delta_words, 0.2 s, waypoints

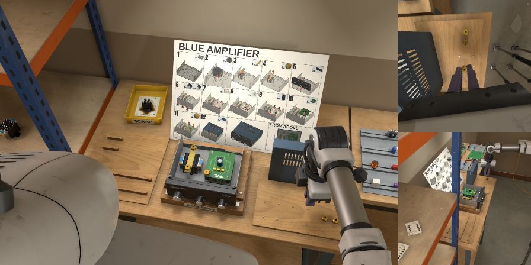R 232 866 494, 0 100 1, -3 1 -100, 13. Base. Camera 961, -3 77 63, 100 4 0

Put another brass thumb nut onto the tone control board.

R left 47 up 12 away 20 ccw 17 close 6 B500500500
